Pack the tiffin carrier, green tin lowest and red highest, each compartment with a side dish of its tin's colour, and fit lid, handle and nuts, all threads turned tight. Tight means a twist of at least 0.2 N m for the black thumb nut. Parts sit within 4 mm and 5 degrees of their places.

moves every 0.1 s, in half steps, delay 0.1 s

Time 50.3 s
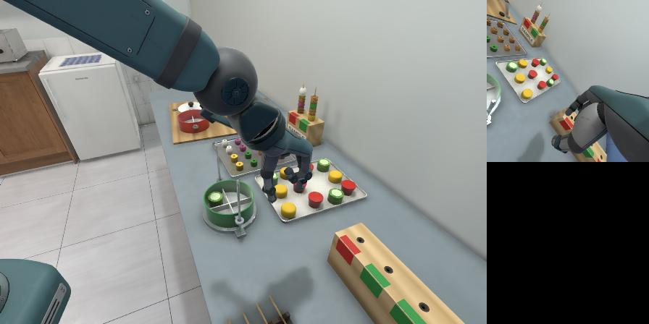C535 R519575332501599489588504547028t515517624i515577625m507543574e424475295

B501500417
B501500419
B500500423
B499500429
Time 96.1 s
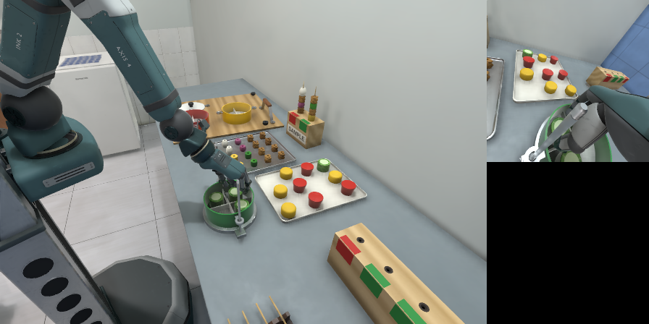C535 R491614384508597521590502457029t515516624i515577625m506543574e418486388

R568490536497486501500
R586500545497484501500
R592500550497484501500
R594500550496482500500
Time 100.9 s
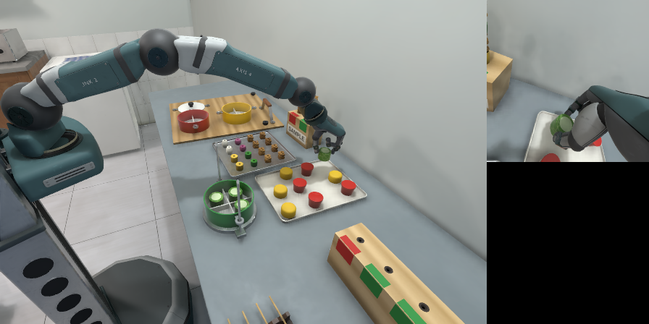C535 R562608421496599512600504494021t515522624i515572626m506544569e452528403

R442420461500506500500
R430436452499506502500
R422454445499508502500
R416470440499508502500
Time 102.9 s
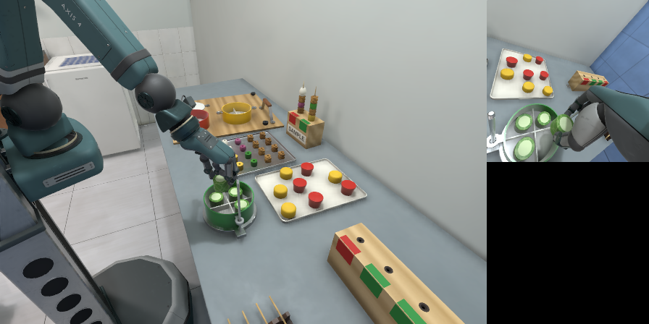C535 R484596368502599513590504456020t515522624i516571625m506544569e400477386

R499540497
R500522500
hold
hold
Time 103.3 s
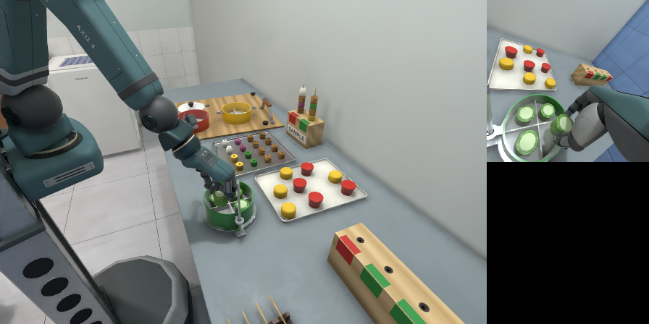C535 R483605367501599513590504456020t515522624i516571625m506544569e407480384

hold
R501512498
R501526498
R500538500
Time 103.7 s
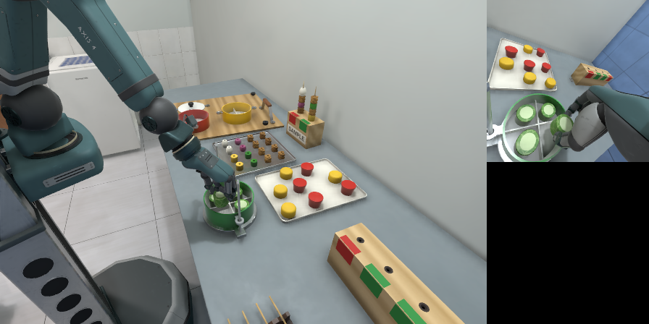C535 R483606367501599513590504456020t515522624i516571625m506544569e408480384

R500542500
R500542500
R500536500
R500526500
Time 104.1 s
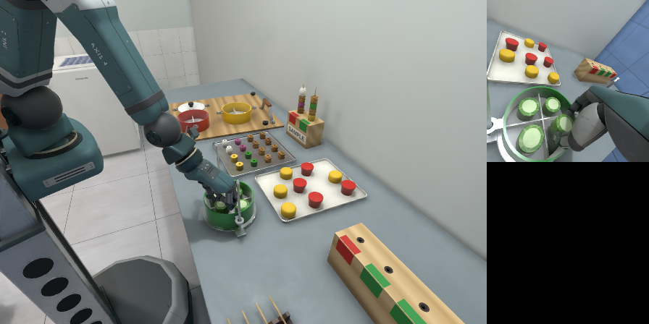C535 R483614367501599513590505456020t515522624i516571625m506544569e415484382

R500518500t501502500i500498500
R500510500t500501500i500499500
Rt500499500i500501500
Rt500497500i500503500
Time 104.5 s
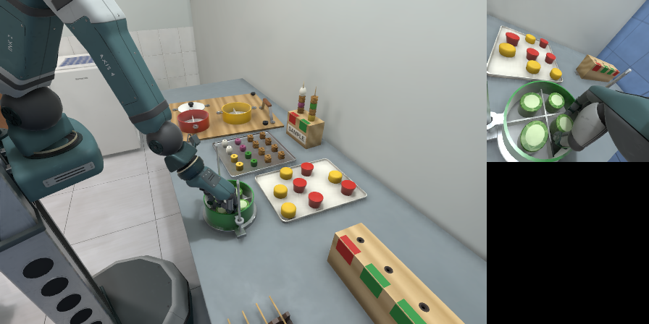C535 R483619367501599513590504456020t516522624i515572626m506544569e418487381

Rt500496500i500504500
hold
Rm500500502
Rm500500503
Ri500501500
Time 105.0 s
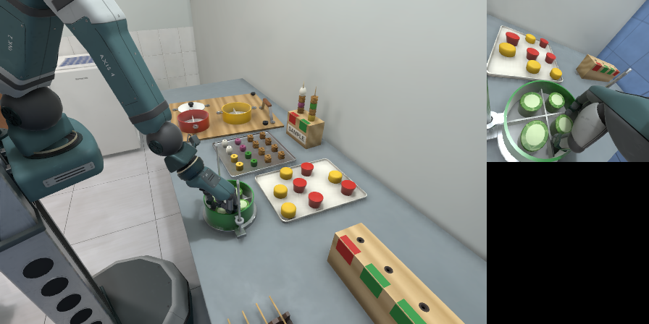C535 R483619367501599513590504456026t515518624i515575626m506544570e418487381

hold
Ri500502500
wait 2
R500484500
R500462500
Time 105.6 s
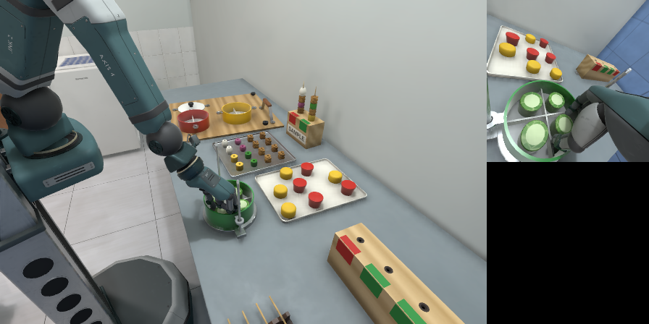C535 R483619367501599513590504456027t515518624i515576626m506544572e418487381

R500430504500498500500
R500406511500496500500i500499500m500500501
R500394522500492500500t500499500m500500502
R502392535498488499500t500505500i500495500
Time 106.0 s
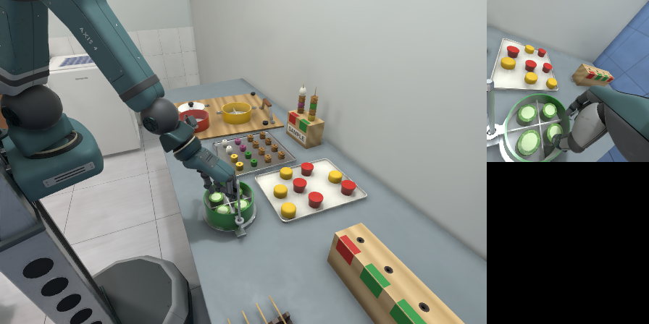C535 R483603368501599512590504457027t515518624i515577626m506544573e407480384

R504400553497484501500t500504500i500494500
R504412570497478501500t500504500i500494500
R504428585496472500500t500503500i500494500
R506444598494468498500t500503500
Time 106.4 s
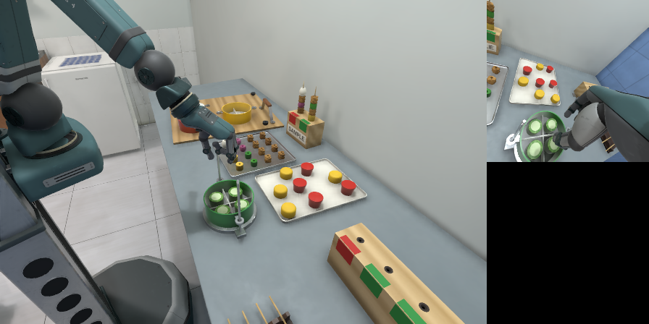C535 R484583380500600510595503470020t515522624i516571626m506544574e390474391

R505462611494466498500t500503500
R505476617494464498500t500501500i500497499
R505488622494462498500t500502500i500496499m500500498
R505496624495462496500t500501500i500498500m500499500
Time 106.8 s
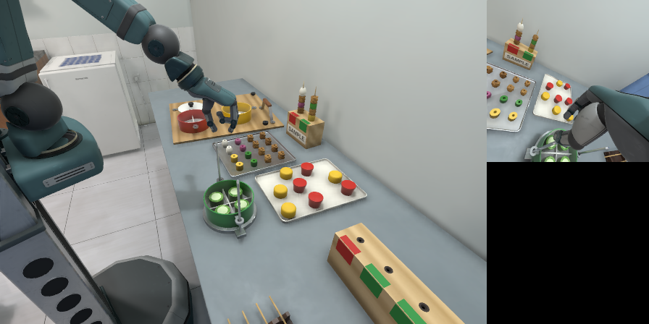C535 R485575401500600505600501495015t516524624i516566625m506544574e384472394

R505502624495462496500t500502500i500498500m500500499
R505502624495464496500i499502500m500500501
R504504625497464497500m500500501
R504502625497466497500
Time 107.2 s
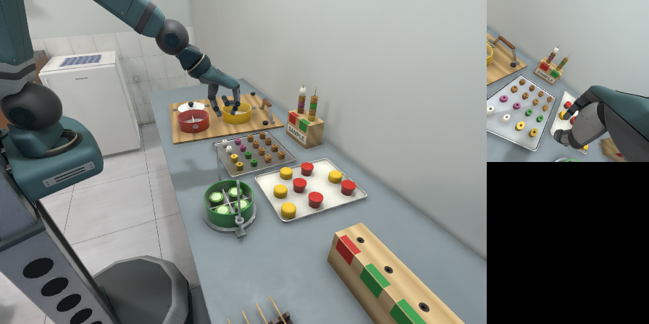C535 R486575424501600501598499521013t516526624i515566625m506544573e386473397

R502504625495466496500t499500500
R503502623496466494500
R503502623496468494500
R503502623498468495500
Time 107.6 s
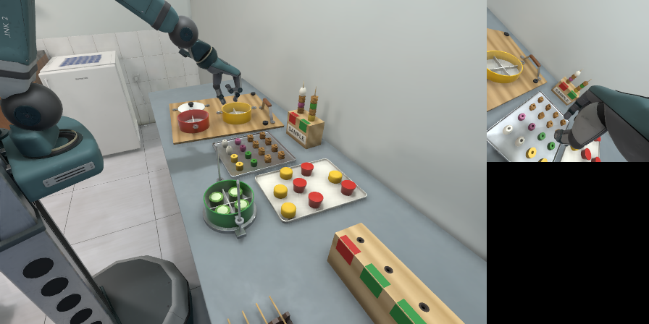C535 R487575448504600498590497544014t515526624i515567625m506543574e392474403

R501504622498470495500
R501504622498470495500
R501504622498472493500
R502504620498472493500
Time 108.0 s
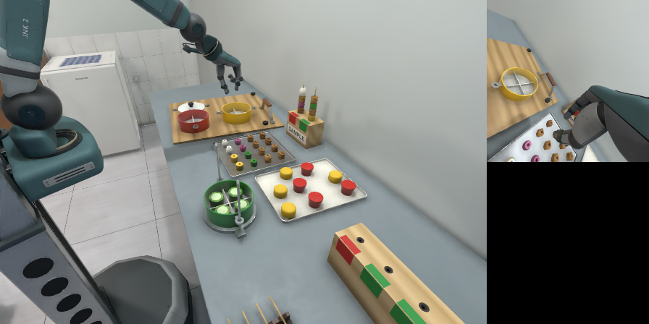C535 R488575469508600496580496560014t515526624i515567625m506543574e399478411

R502508620498474493500
R501512618498476495500
R501524616498476495500
R501540611498478493500
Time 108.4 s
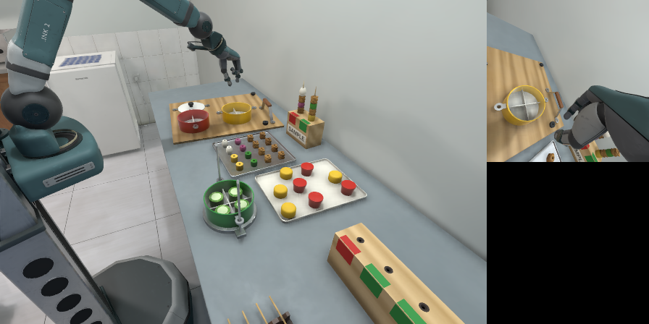C535 R489576496513599495565495576014t515526624i515567625m506543574e406484422

R501560599498480493500
R500578585500484494500
R501594566500488496500
R501604548501492496500
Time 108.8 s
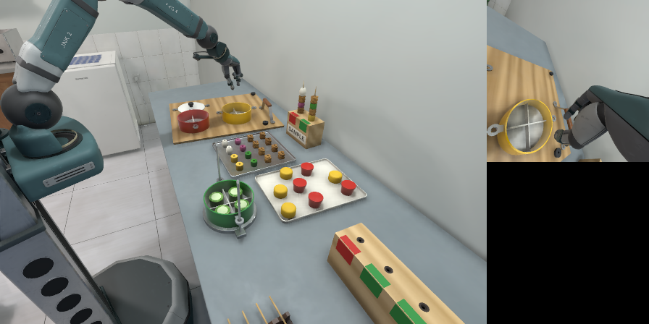C535 R490589515518598496554494584014t515526624i515567625m506543574e413494435

R500598528501496498500
R499582515501498498500
R498558506
R499538502
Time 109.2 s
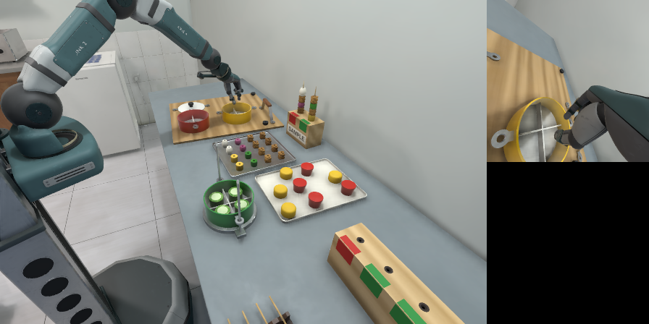C535 R490607521519598496551493586014t515526624i515567625m506543574e418505443

R499518502
R500506500500500500500
hold
hold
hold
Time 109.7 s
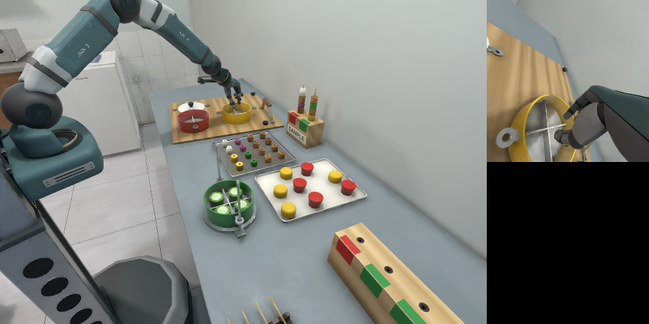C535 R490611521519598496551493586014t515526624i515567625m506543574e420507445

R498510499
R497520501
R499532502
R500538500
R501540498
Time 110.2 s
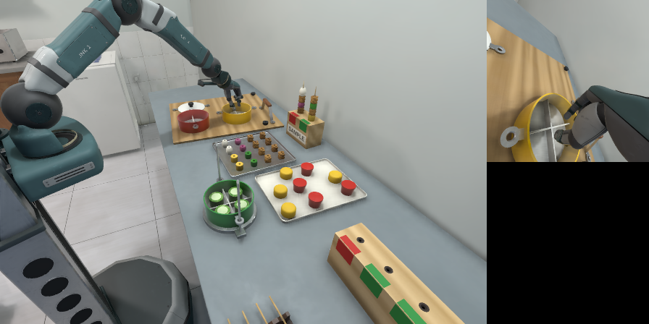C535 R490614521519598497551493586014t515526624i515567625m506543574e421509446

R500536500
R500530500
R500520500
R500510500
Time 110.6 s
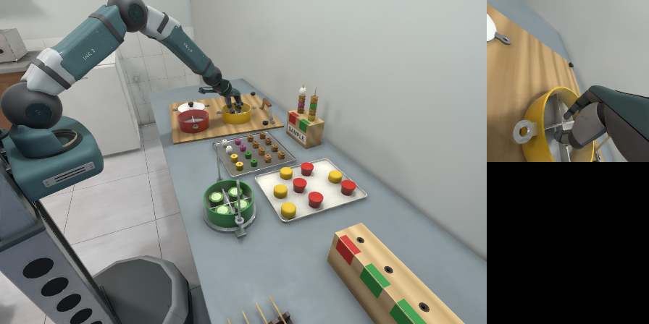C535 R490622521519598496551493586014t515526624i515567625m506543574e422514448

hold
hold
Rt500505500i500496500
hold
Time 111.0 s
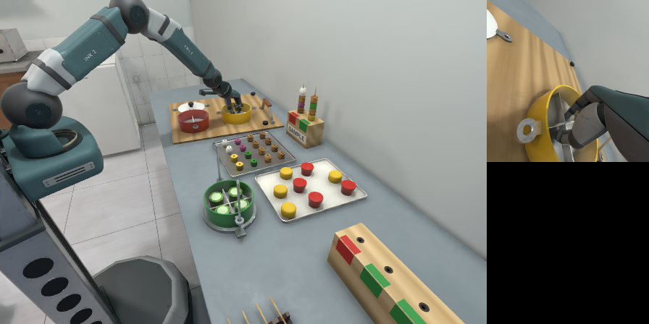C535 R490623521519598497551493586013t515526624i515567625m506543574e423514448

Rt500505500i500496500
Rt500504500i500496500
Rt500504500i500496500
Rt500504500i501496500
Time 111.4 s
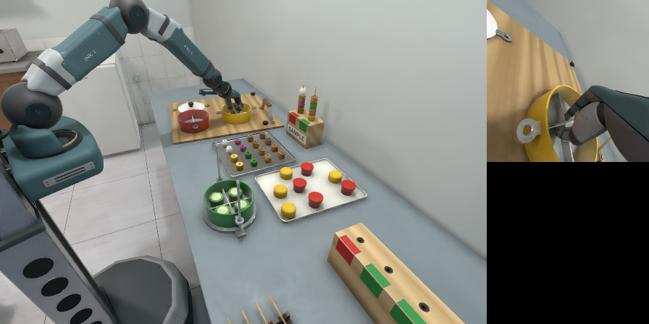C535 R490623521519598497551493586005t515532624i515562625m506543574e423514448

Rt500504500i501496500
Rt500504500i501496500
Rt500500499i500499500
Rt500505498i500495498m500500499
Rt501510496i501490496m500500497
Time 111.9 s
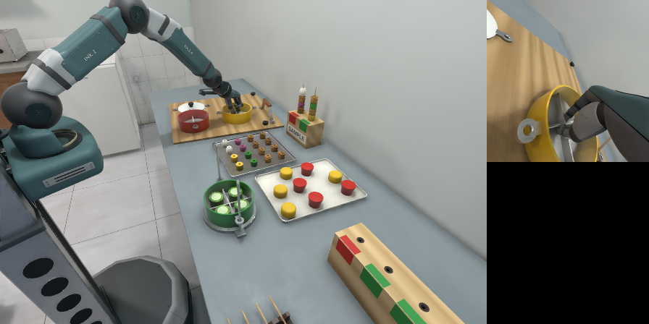C535 R490623521519598497551493586001t515535624i516558626m506543574e423514448

Rt501514496i502487495
Rm500500497
Rt501513496m500500497
Rm500500497
Rm500500497
Rm500500497
hold
R500500500501502503500m500500497
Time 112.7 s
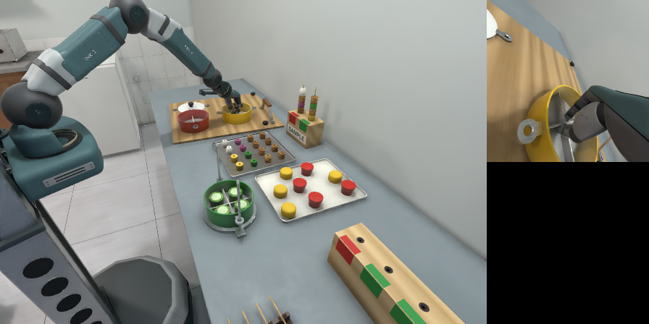C535 R490623521519598496551493586000t515537624i516557625m506544568e423514448

R500500500502506505500
R501498498504510506500m500500497
R503498499506510507500
R503498499505512508500
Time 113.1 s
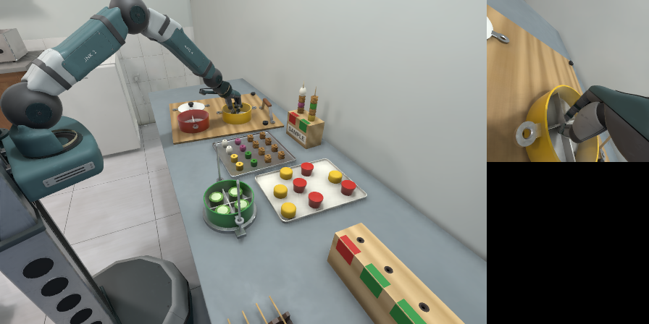C535 R490623521516599497555493583000t515537624i516557625m507544565e423514448

R503498499505512508500t502512496m500501499
R503500499507514509500
R501500498509516510500
R501500498509516510500
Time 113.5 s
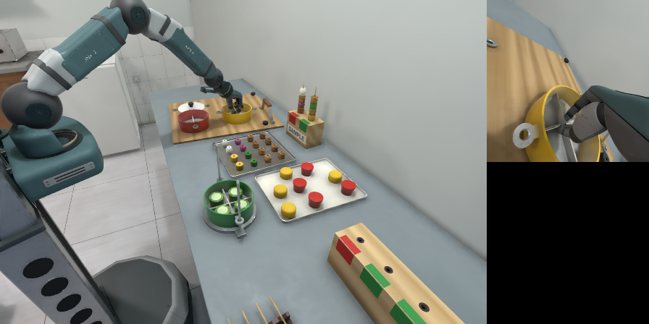C535 R490623521510599501562493578000t514537624i516557625m507545563e423515448

R501500496509516510500
R503500497509516510500
R503498497509516510500
R501500498509516510500
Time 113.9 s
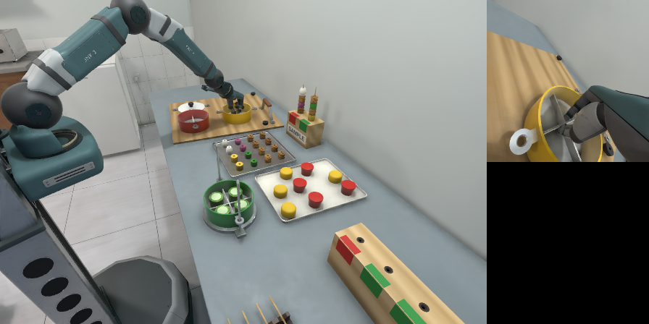C535 R490623521504600506572493569000t513537624i516556625m507545563e424515447

R501500498512516509500t505512496
R501500498512516509500
R503500497510516508500
R501500496510514508500
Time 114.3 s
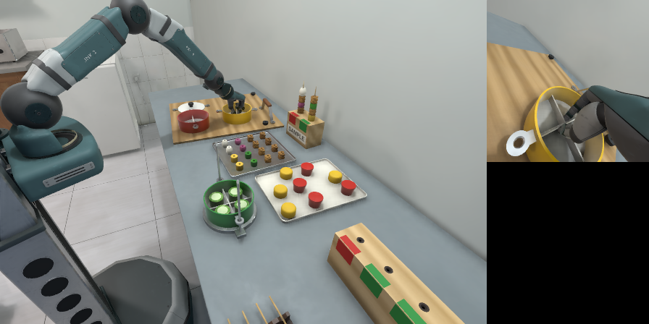C535 R490623521499599514580493560000t513537624i516556625m507545563e424514447

R501500498511514506500
R501500498511512506500
R501500498509512505500
R501500498507510505500
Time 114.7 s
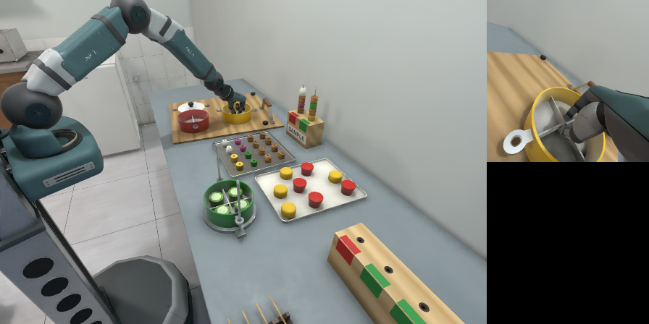C535 R490623520496598521586493551000t514537624i516556625m507545563e424514446

R501500498506506502500
R500500500498498499500
R499498502493492497500
R499498502493492495500
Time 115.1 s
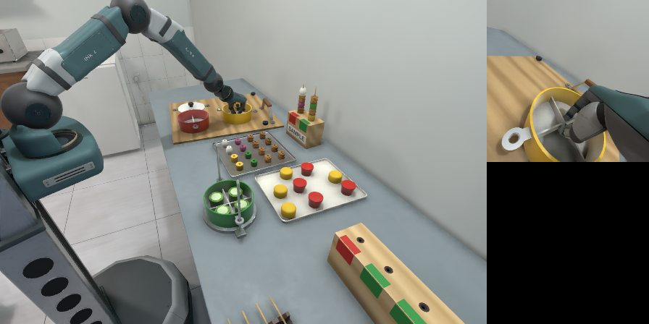C535 R490623520495597524588493548000t514537624i516556625m507545563e424514446

hold
hold
R498482499
R498462499
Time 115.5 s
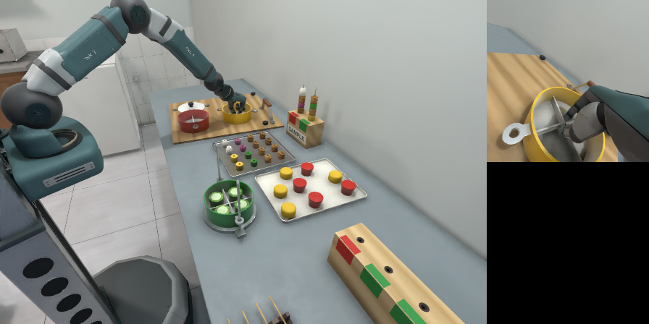C535 R490623520496598521585493551000t515537624i516556625m507545563e424514446

R500430500
R500406500
R500390496
R500388489499502502500
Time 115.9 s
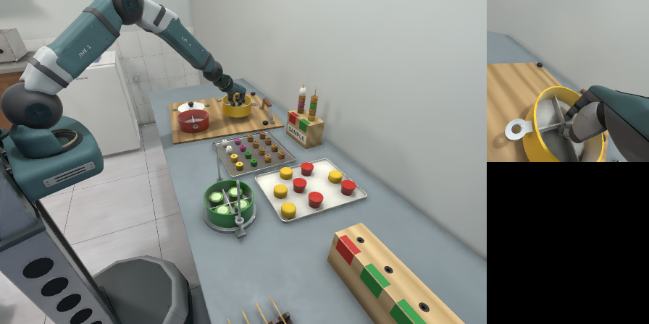C535 R490611520496598521586493551000t515537624i516556625m507545563e421507443

R500390478
R500394466500504500500
R498402448500506500500
R498412433500510500500
